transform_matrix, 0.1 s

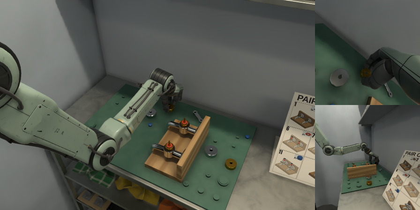R 707 98 48, 0 0 -100, 96 27 0, 31, tips 19 31 149, 31 80 150, 8 82 150, -13 51 67. Base. Camera 7 -443 841, 56 49 -66, 64 -77 -3
matrix: -0.266 0.964 -0.002 0.707 0.964 0.266 0.002 0.098 0.003 -0.002 -1.000 0.048; gripper: 0.031; thumb: 0.019 0.031 0.149; index: 0.031 0.080 0.150; middle: 0.008 0.082 0.150; ring: -0.013 0.051 0.067
base: 0.000 0.000 0.000

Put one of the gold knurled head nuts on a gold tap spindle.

matrix: -0.292 0.957 -0.003 0.706 0.957 0.292 0.002 0.096 0.003 -0.002 -1.000 0.066; gripper: 0.017; thumb: 0.022 0.056 0.141; index: 0.029 0.067 0.147; middle: 0.008 0.070 0.146
